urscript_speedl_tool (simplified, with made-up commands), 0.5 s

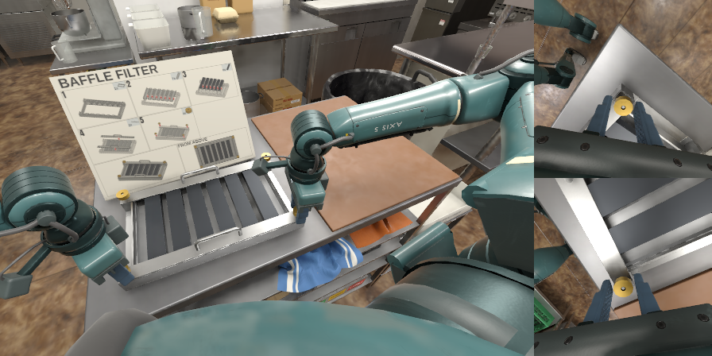R 70 436 317, -1 100 0, -18 0 98, 33. L -268 430 181, 1 100 0, -75 1 66, 33. Base. Head -30 46. Camera 489, 0 72 69, 100 0 0

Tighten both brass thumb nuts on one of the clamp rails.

right: speedl(in_tool([-0.001, 0.001, -0.002, 0.01, 0.00, -2.24]), a=5)
right: rq_move(178)
left: speedl(in_tool([0.001, 0.000, 0.000, -0.01, 0.00, -2.24]), a=5)
left: rq_move(178)
set_base([0.000, 0.000, 0.000])
set_head([0.00, 0.00])
